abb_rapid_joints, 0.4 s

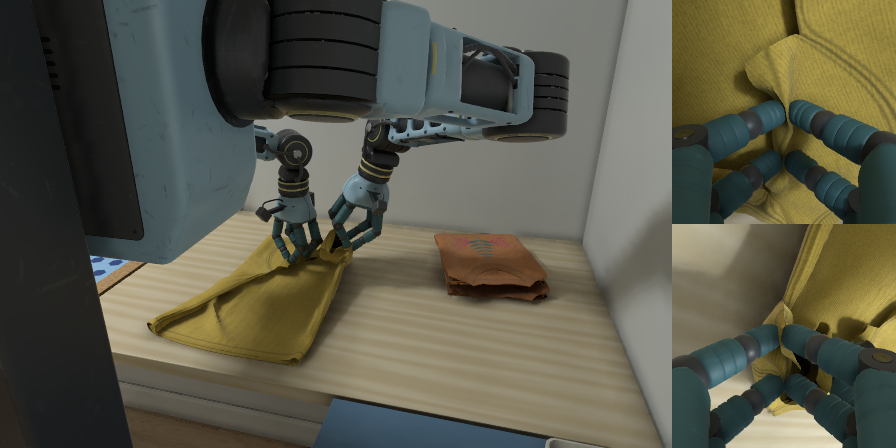R joints 74 45 -95 89 -85 61 102, 499 -143 87, 0 34 -94, -47 83 31, 0, tips 19 -9 128, 19 6 127, -19 7 128, -19 -8 128. L joints 70 -4 -96 48 -103 73 117, 519 -29 30, 1 0 -100, 46 89 0, 0, tips 19 9 128, 19 -7 127, -19 -8 128, -19 8 128. Torso joints 755. Base. Camera -325 -361 465, 89 26 -38, 27 -96 -2
T_ROB_R: MoveAbsJ [74.3,44.8,-94.6,89.2,-85.4,60.5,102.3], vmax, fine, tool0;
T_ROB_R: g_MoveTo 0.0;
T_ROB_R: Set_thumb [18.7,-8.7,128.3];
T_ROB_R: Set_index [18.6,6.1,127.5];
T_ROB_R: Set_middle [-18.6,7.4,128.4];
T_ROB_R: Set_ring [-18.6,-7.7,128.2];
T_ROB_L: MoveAbsJ [69.8,-3.6,-96.3,48.0,-102.6,72.7,117.3], vmax, fine, tool0;
T_ROB_L: g_MoveTo 0.0;
T_ROB_L: Set_thumb [18.7,9.1,128.2];
T_ROB_L: Set_index [18.6,-6.5,127.1];
T_ROB_L: Set_middle [-18.6,-8.1,128.0];
T_ROB_L: Set_ring [-18.6,8.1,128.2];
Set_torso [754.8];
Set_base [0.0,0.0,0.0];

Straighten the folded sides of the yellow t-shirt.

T_ROB_R: Set_thumb [18.8,15.2,113.4];
T_ROB_R: Set_index [18.6,-26.7,102.5];
T_ROB_R: Set_middle [-18.6,-27.5,101.4];
T_ROB_R: Set_ring [-18.6,26.2,102.3];
T_ROB_L: MoveAbsJ [69.1,-4.2,-96.6,46.7,-102.9,71.9,116.7], vmax, fine, tool0;
T_ROB_L: Set_thumb [18.6,-13.9,114.2];
T_ROB_L: Set_index [18.6,25.3,103.2];
T_ROB_L: Set_middle [-18.6,25.9,102.0];
T_ROB_L: Set_ring [-18.6,-26.7,102.0];
Set_base [-0.1,0.0,0.0];
